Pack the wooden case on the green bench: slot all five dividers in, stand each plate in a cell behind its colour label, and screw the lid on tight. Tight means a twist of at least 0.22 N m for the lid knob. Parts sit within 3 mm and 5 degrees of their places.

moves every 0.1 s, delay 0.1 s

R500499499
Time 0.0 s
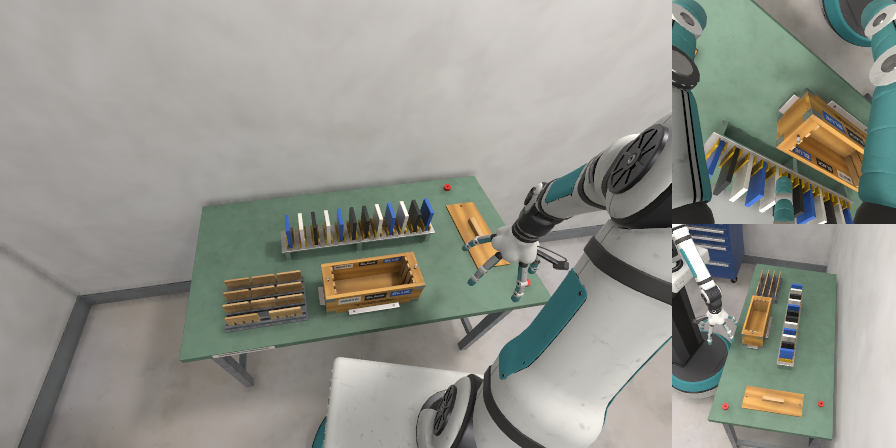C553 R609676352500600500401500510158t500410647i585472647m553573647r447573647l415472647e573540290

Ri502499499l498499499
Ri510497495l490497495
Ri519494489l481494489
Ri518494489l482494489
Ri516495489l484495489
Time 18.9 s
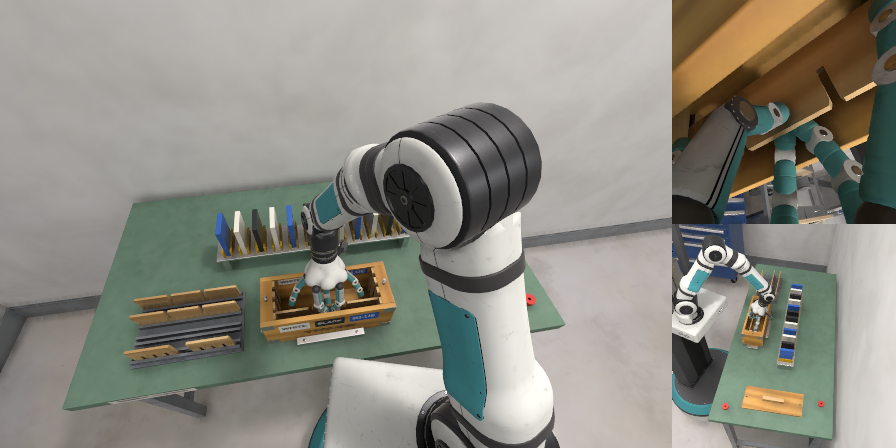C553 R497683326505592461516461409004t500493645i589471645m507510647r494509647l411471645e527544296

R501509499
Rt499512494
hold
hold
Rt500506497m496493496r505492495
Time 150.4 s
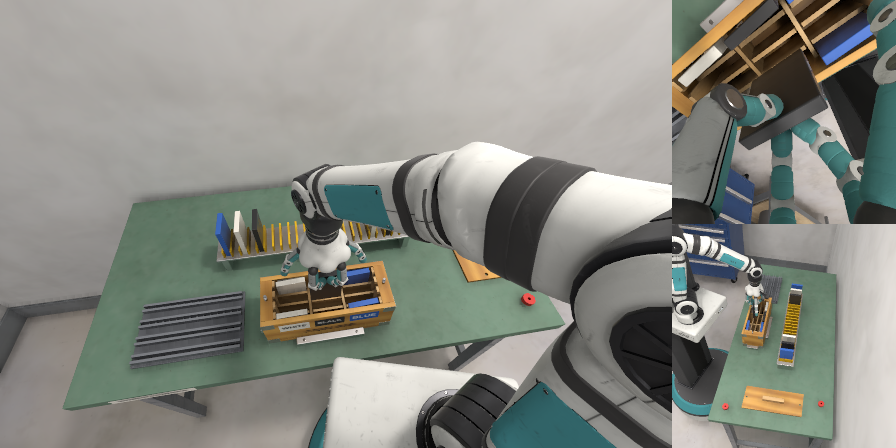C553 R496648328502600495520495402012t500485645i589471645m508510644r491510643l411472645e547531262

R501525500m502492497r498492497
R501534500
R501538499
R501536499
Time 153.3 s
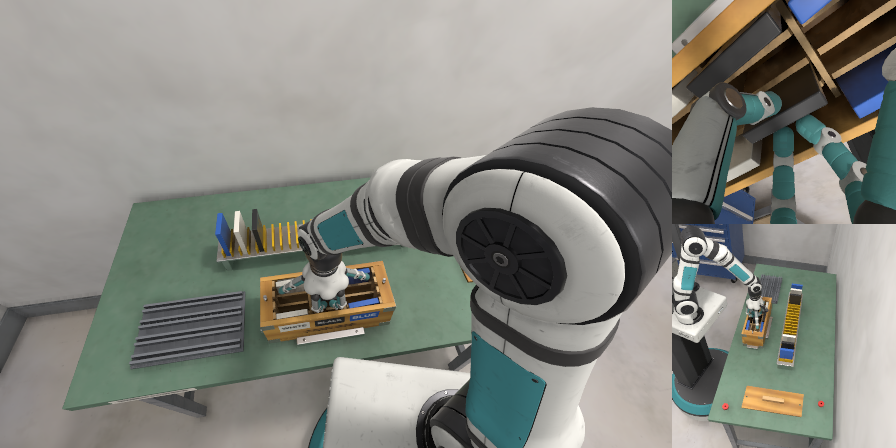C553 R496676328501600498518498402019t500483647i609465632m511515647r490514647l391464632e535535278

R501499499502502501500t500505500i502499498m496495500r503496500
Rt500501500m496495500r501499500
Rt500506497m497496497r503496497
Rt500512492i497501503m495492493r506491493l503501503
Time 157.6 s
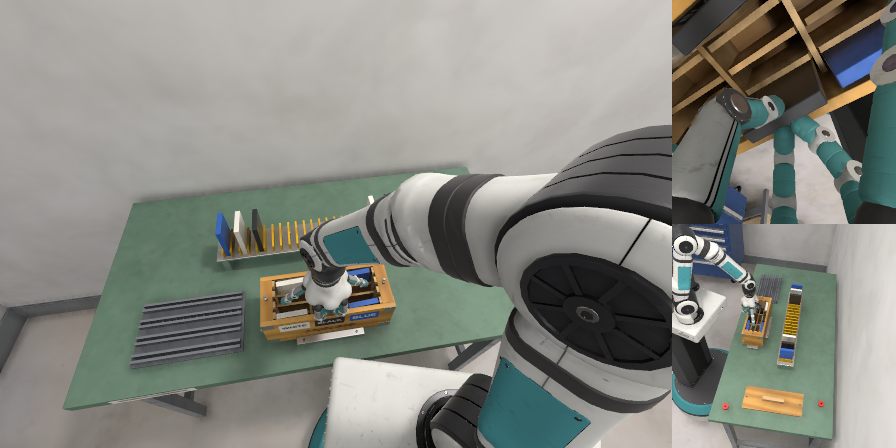C553 R497672321500600500524500403011t500486647i600467640m508511646r492511646l400468640e540532270

Rm501501500r499501500
Rt500500499
Rt500498500i503499498m502502500r498502500l497499498
Rt500495500i507498495m503504500r497504500l493498495
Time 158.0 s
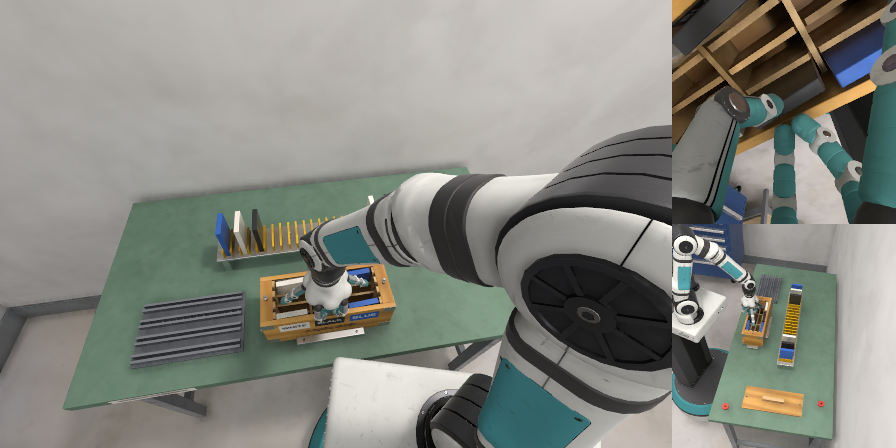C553 R497671321500600500524500403014t500485647i600467640m509512647r491512646l400468640e540532270

Ri510497492l494498495
Rl495498496
Ri507498494l496499497
hold
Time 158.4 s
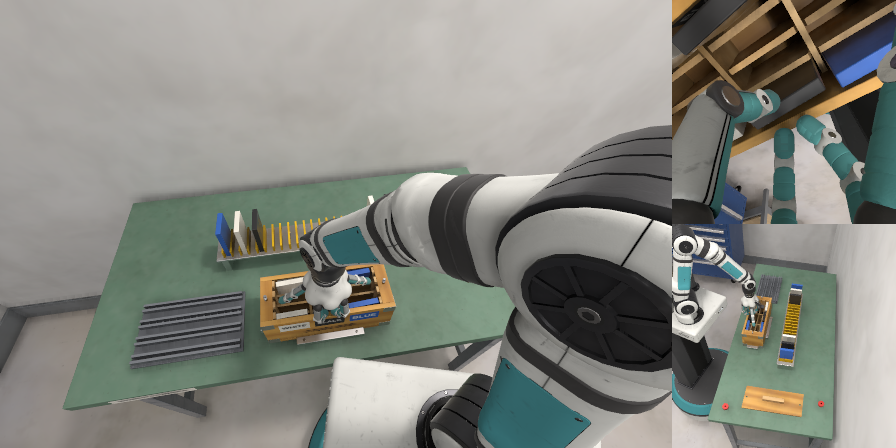C553 R497671321500600500524500403023t500481647i608465634m511516647r489516646l396466637e540532270

Ri503499497l496499496
Rl496498496
hold
Ri502499498l493497493
Rt500496500i503499497m502503500r498503500
R502499498500503500500t500493500m504505500r496506500
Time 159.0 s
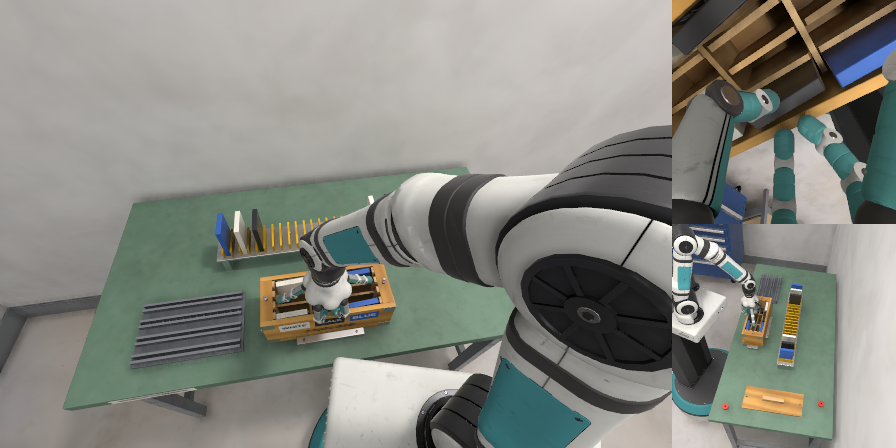C553 R497671321500600500524500403024t500480647i610464631m511516647r489516646l393465634e540532270

R503499497500505500500t500490500m506508500r494508500l496499496
R503498496500505500500t500493500
R503498497500504501500m503504500l496499496
Rl496499496
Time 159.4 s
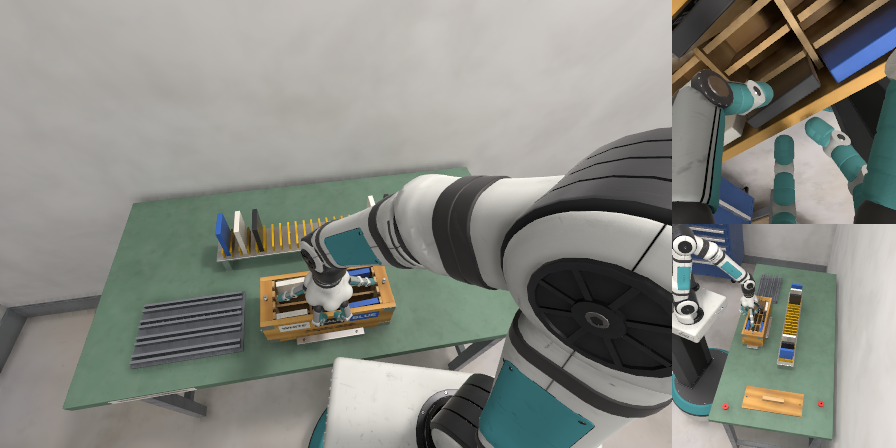C553 R498671320500600500518500402041t500471647i612464630m516523646r484523646l391464632e541532269

R501503500500500500500
R501509500
R501514499
R501517499
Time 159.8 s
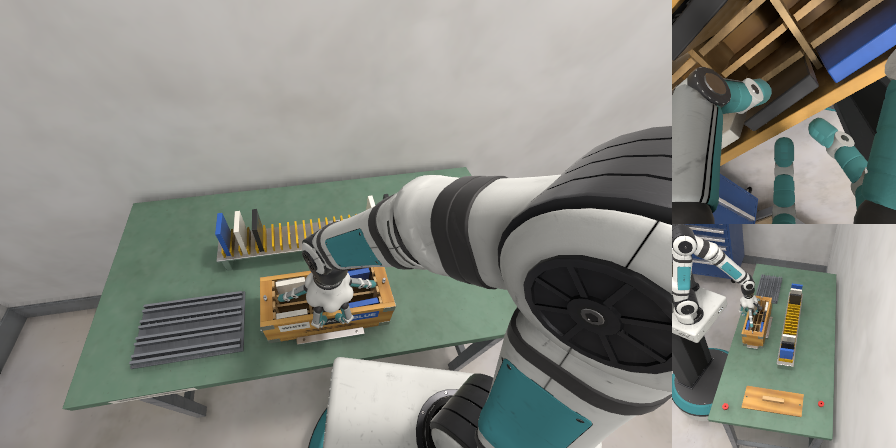C553 R498672320500600500517500401044t500470647i612464630m517524647r482524646l390464632e540532270

R501514499t500504500i501500499m498497500r502497500l497499497
R501507498t500505500m497496500r503496500
R501501498t500505500
R501499498t500505500m497496500r503496500
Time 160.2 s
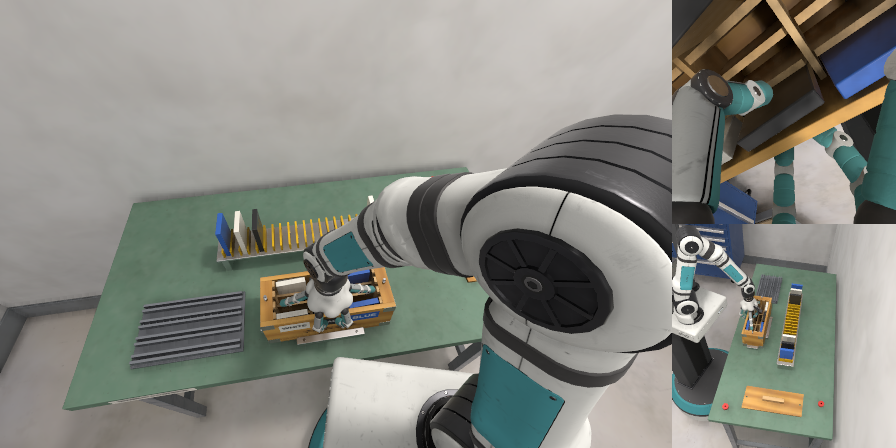C553 R498679320500600500517500401040t500473647i611464631m516523647r484523647l391464632e537534274

R501499498t500505500m500499500r503496500
Rt500505500r503496500
Rt500501499m499498499r501499499
Rt500504498i501500499m497495498r502496498l498499498
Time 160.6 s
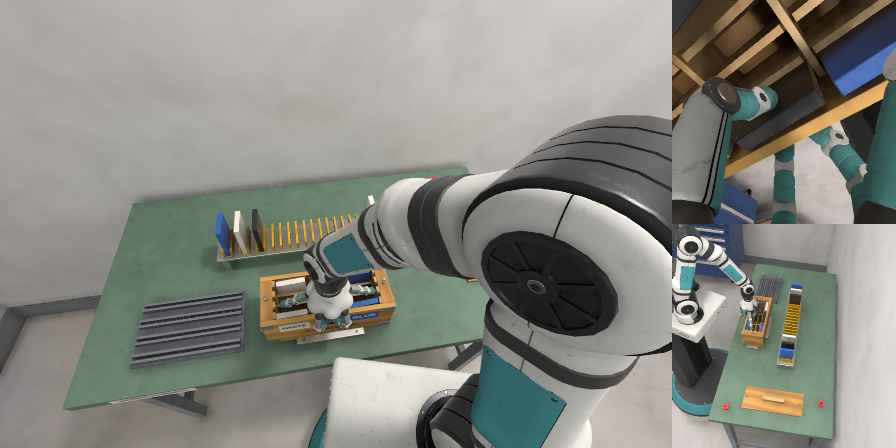C553 R498679319500600500517500401032t500479647i611464631m515521647r486520647l390464632e537534274

Rt500508495i498500501m494492496r505492495l501500500
Rt500513493i496501504m492489494r507489494l503501503
Rt500513493i494502505r507489494l505502504
Ri495502504m494490494l505502504
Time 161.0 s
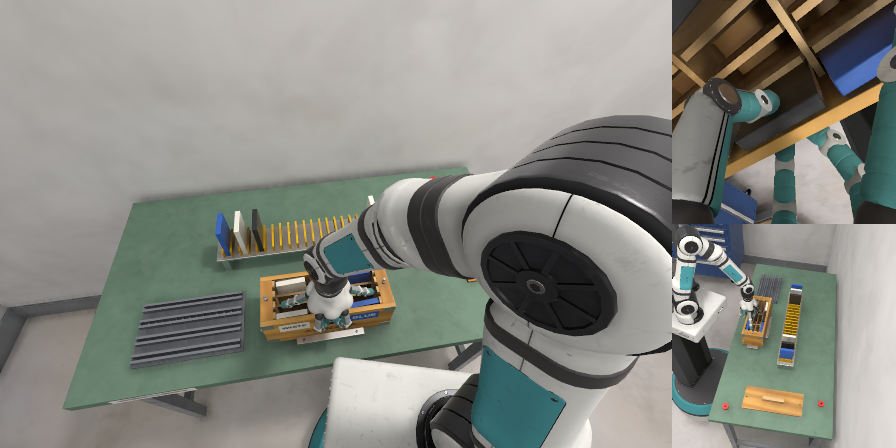C553 R498679319500600500517500401026t500481645i607465635m512518646r488518646l393465635e537534274

Ri495502504m495490495l505502503
Ri496501503r505490495l506502504
Ri497501502m496489495l505502504
Rl507502504
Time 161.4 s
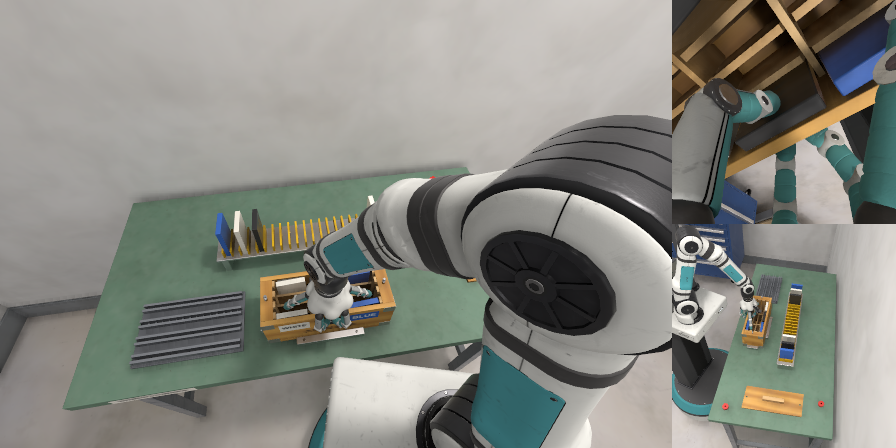C553 R498679319500600500517500401025t500481645i602467639m511518645r489518646l400467639e537534274

Rr504489495l504501503
R501498500i498501501l501500500
R501495500i497501502m497489495l501500500
R501491500i497501502l497499498
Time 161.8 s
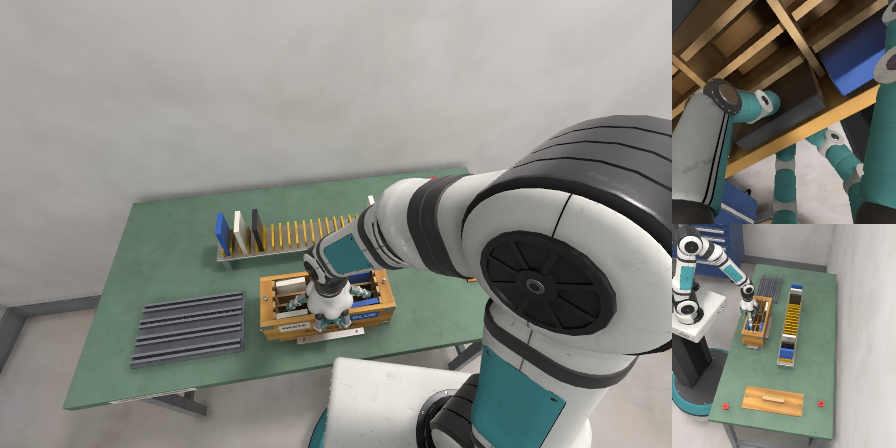C553 R498679319500600500517500401025t500481645i599468640m511518646r489518646l403468642e537534274

R501488500t500513493i497501502
R500486500m498489495r503489495
R500486501i499500500r502489495
R500487501r501489495
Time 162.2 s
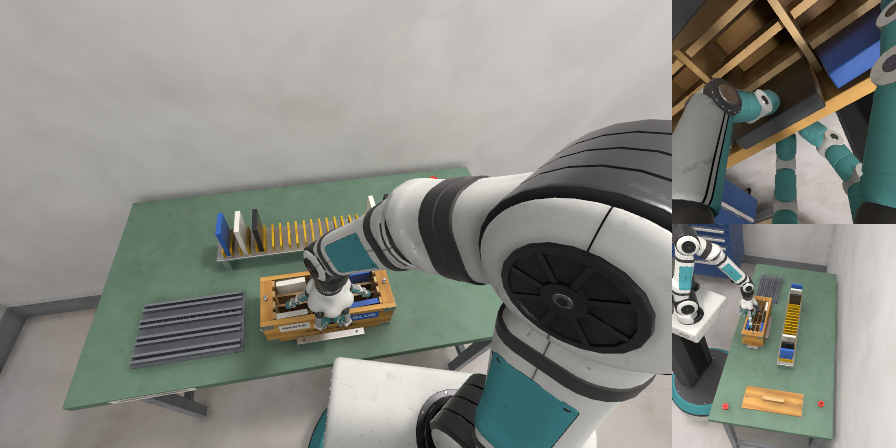C553 R498676319500600500517500401024t500480646i596469643m511517645r490517646l402468641e539533271

R500489501i499500500
R501492501t500512493i497501501m495491495r504491495
Ri496501502
Rt500509495i496501502
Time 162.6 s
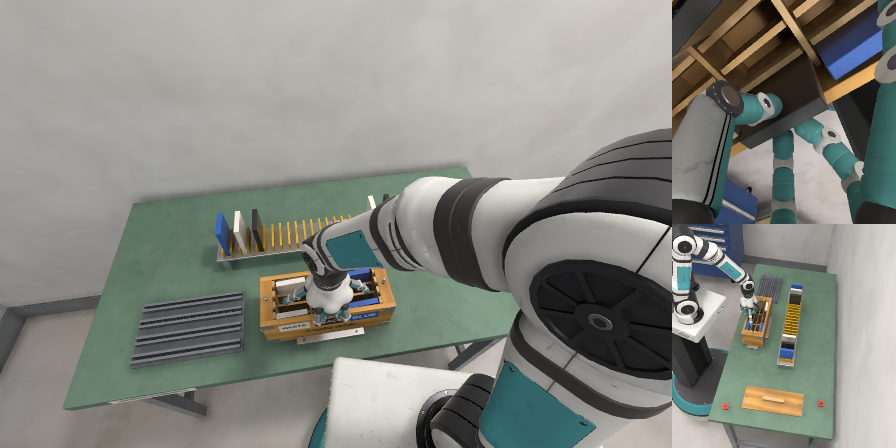C553 R498672320500600500517500401014t500485644i594469643m510511643r490511643l401468640e541532268

Ri496501502m497495498
hold
R501498500
R501496501t500509495r503495498
R500495502m498494497
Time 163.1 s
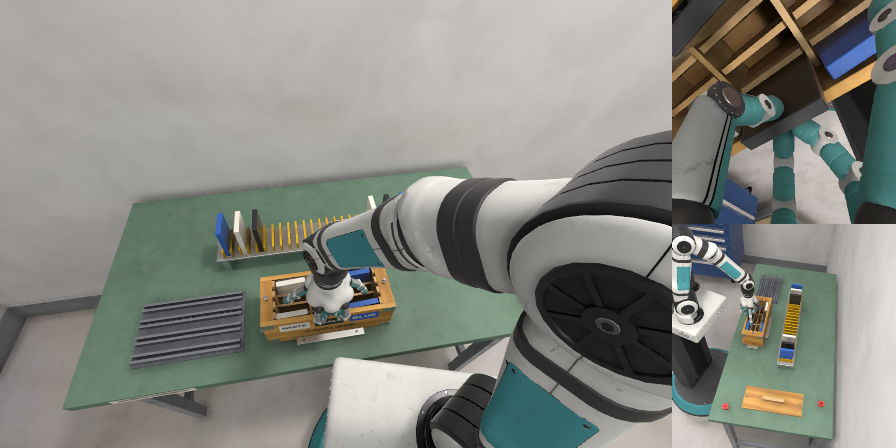C553 R498671320500600500517500401013t500485644i589471645m508511643r491511643l401468640e541532268

R500495503t500509495r502495498
R500493502r502494497
R501489501t500510495m497494497
R501488501
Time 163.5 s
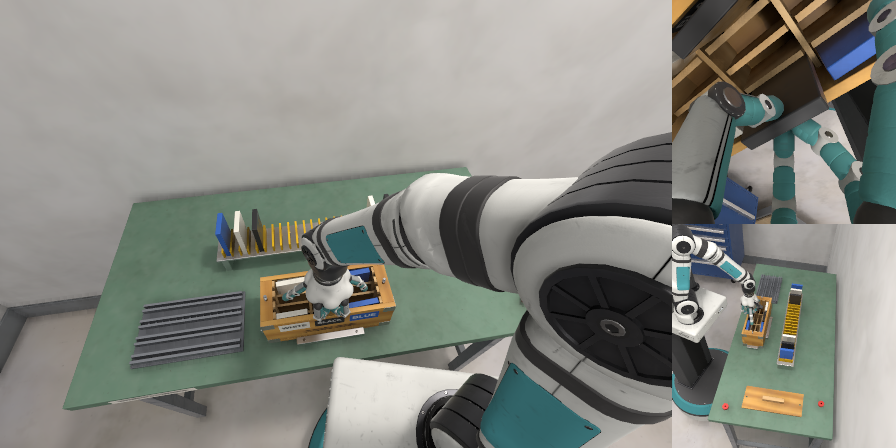C553 R498669321500600500517500401013t500485644i589471645m508511643r492511643l401468640e542532268

R501490501
R500494500t500511494m498493496
hold
hold
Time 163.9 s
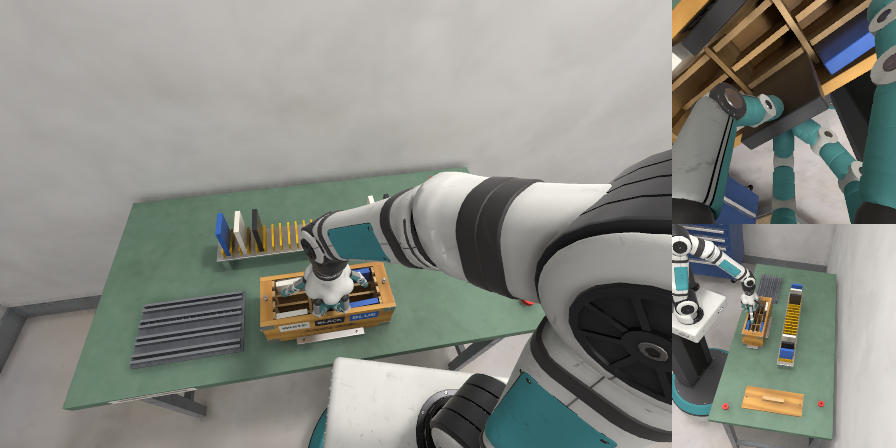C553 R498666322500600500517500401012t500485645i589471645m508511643r492511643l401468640e544531265

R501498500
R501492500
R501484499
R501473499
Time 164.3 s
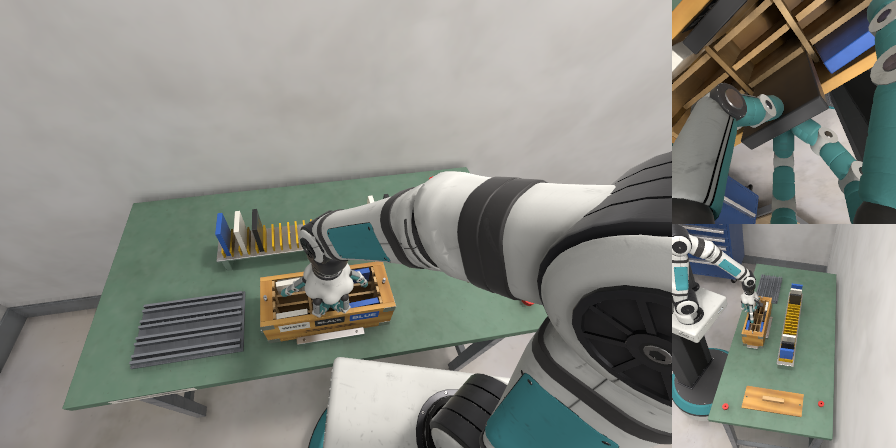C553 R498664322500600500517500401012t500486645i589471645m508511643r492511643l401468640e545531265

R501466500
R500465505499500500500m498492496r501493497
R498469511498500500500
R497481515497500499500
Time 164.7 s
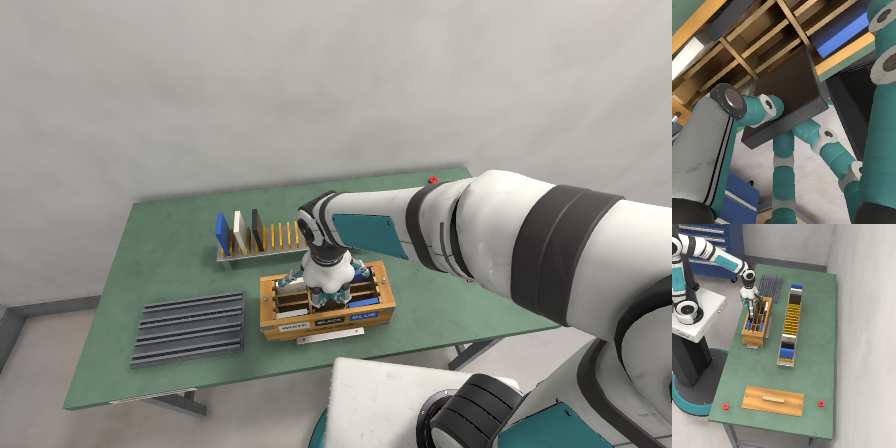C553 R498651323500600500517500401012t500486645i589471645m508511643r492511643l401468640e550530258

R497493515
R499499509499500500500
hold
R501499499500500500500
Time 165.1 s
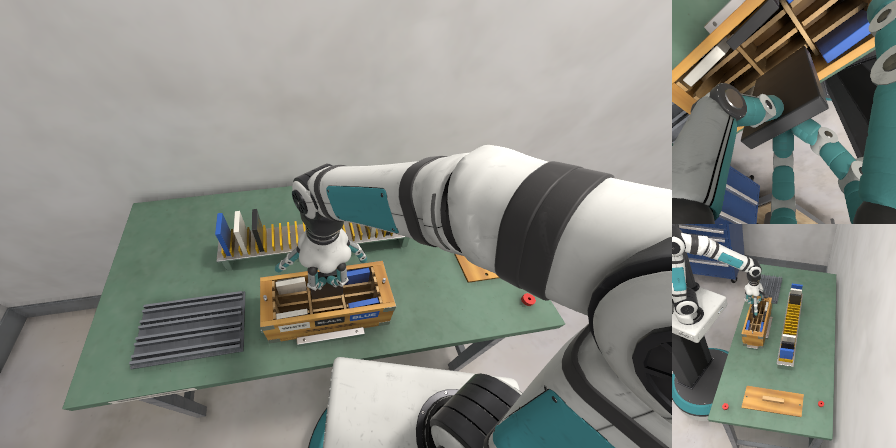C553 R496647328501600497517497402012t500485645i589471645m508511643r491511643l401468640e548530260

Rt500512493m499492496
hold
R501502500500500502500
R502505500499500503500
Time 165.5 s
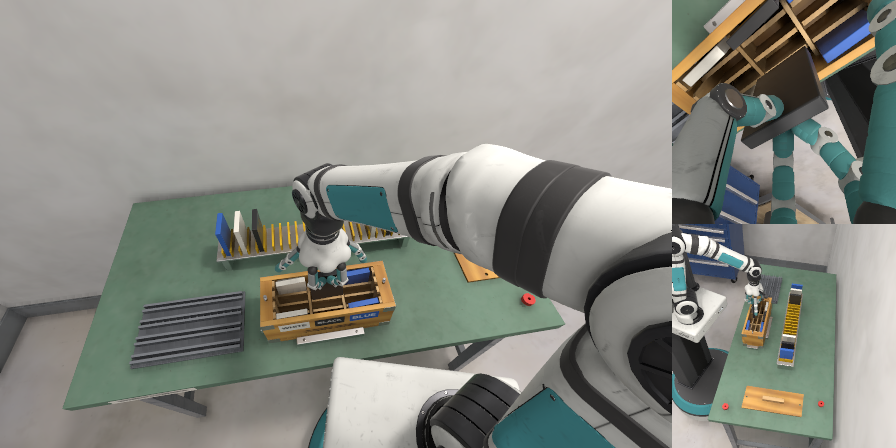C553 R496647328501600497517497402012t500485645i589471645m509510643r491511643l401468640e548530261

R502510500
R501515500
R501525499
R501533499
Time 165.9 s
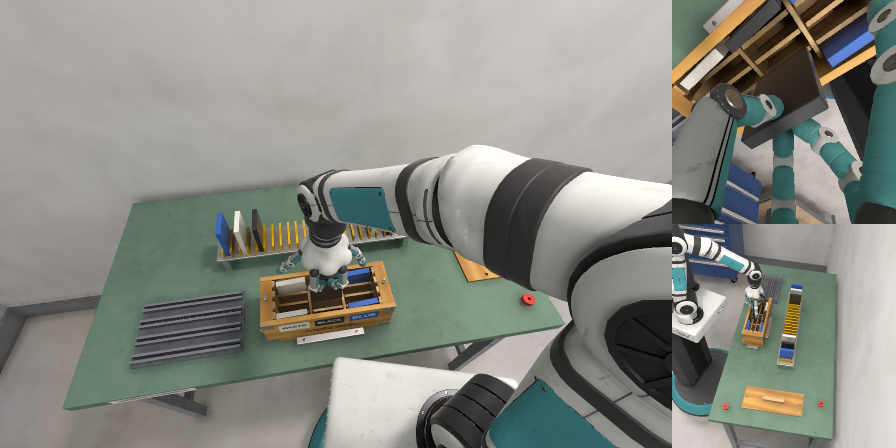C553 R496652328498600496517496402012t500485645i589471645m509510643r491511643l401468640e546531263

R501537499m500491497r500493498
R501537499
R501531499
R500523499
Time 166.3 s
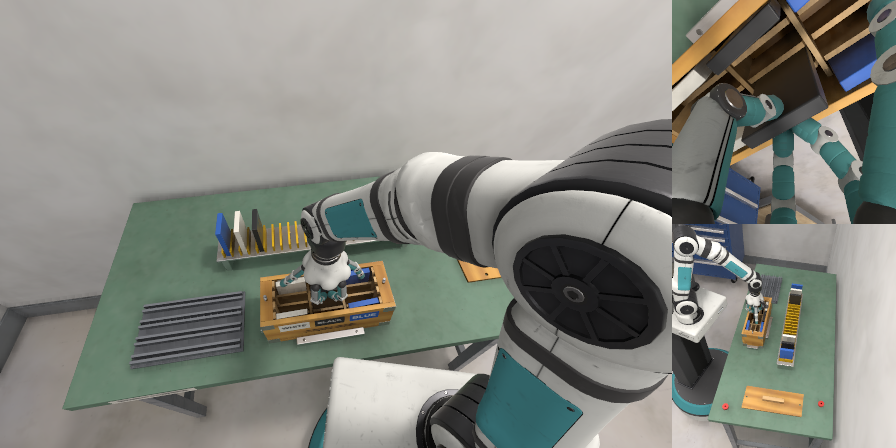C553 R496668328499600495517496402012t500485645i589471645m509510644r491511644l401468640e540533273

R500514499
R501508499
hold
hold
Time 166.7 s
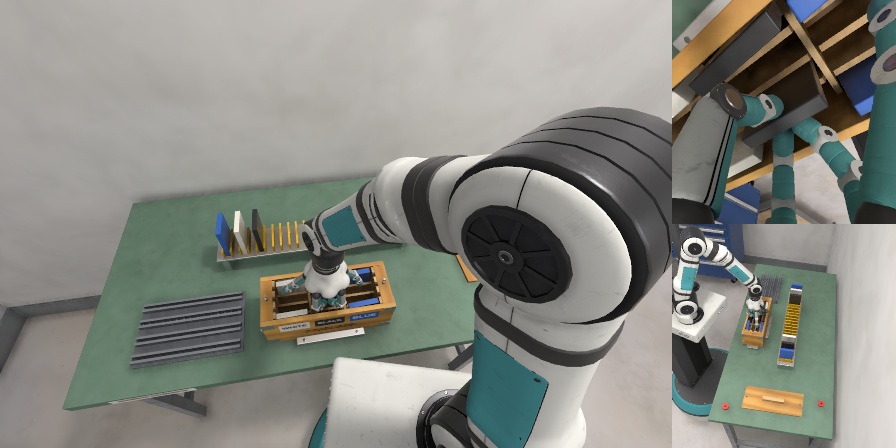C553 R496676328498600495517496402012t500485645i589471645m509510644r492511644l401468640e536535278

hold
hold
R501499499t500510495m499494497r500495498
Rt500503498m500498499r500498499
Rt500499500m501500500r500501500
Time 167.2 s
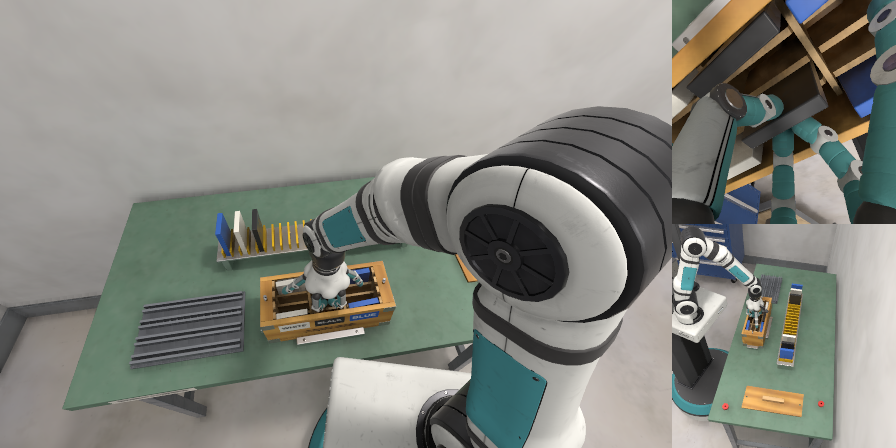C553 R496676328498600496517496402012t500485645i589471645m509510644r492511644l401468640e536535278

Rm501501500r499501500
Rt500500499
Rt500500499m501501500r499501500
Rr499501500
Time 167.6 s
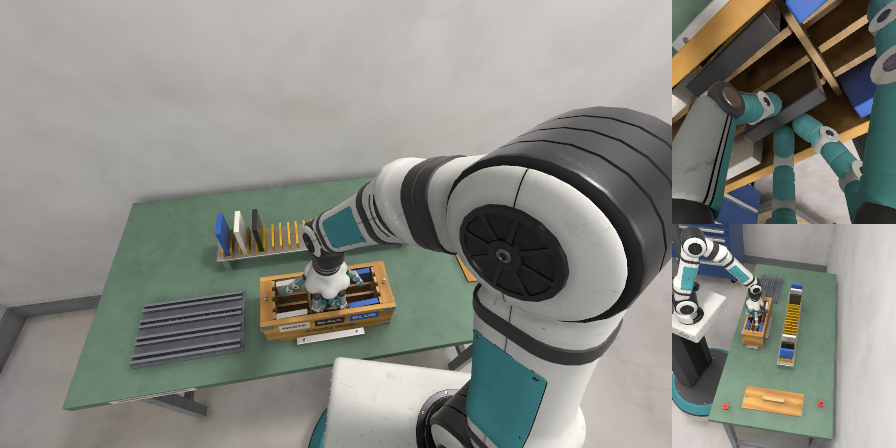C553 R496676328498600496517496402016t500483646i589471645m510511644r491512644l401468640e536535278

Rt500499500
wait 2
R501499500501499500500t500501501i524492484m499502502r500501502l487496489
R501499500502497499500t500502501m498501502r500500502
R500500500503496499500t500503501m498500502r501499502
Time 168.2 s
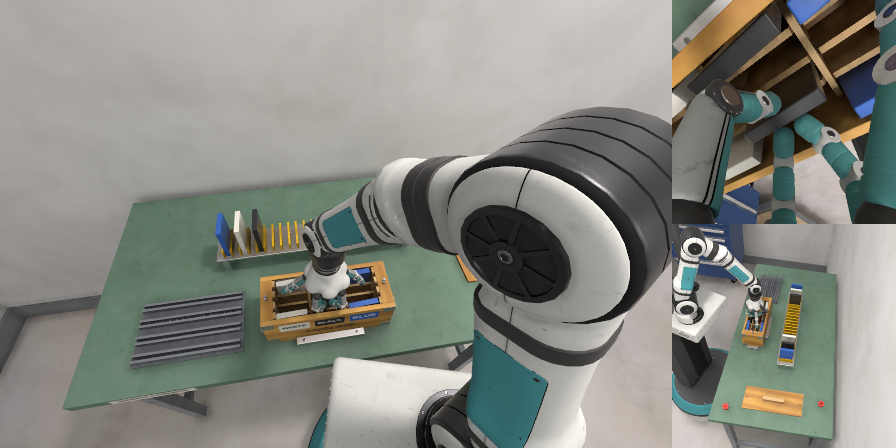C553 R496676328499600497518497402018t500482646i600467639m510513645r490514645l396466637e536535278

R500500500503496499500t500504501m498497501r502497501
Rt500504500m497496500r503496500
R501499499t500499500m500499500r502498500
Rt500505497i501500499m497495497r503496497l497499497
